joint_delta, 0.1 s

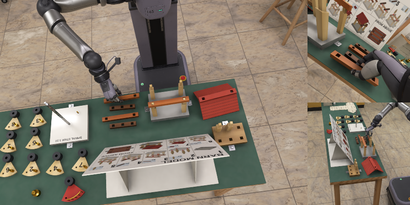R joints 124 81 41 122 69 35 -124, 466 -203 27, 0 34 -94, 100 1 1, 5, tips 13 27 104, 13 52 105, 6 38 53, -8 34 48. Torso joints 679. Base. Camera 966 -34 958, -44 -3 -90, 11 99 -9

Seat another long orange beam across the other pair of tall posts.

R563510533519576578469495t502516495i503484494m500500500r500500500 B500500500
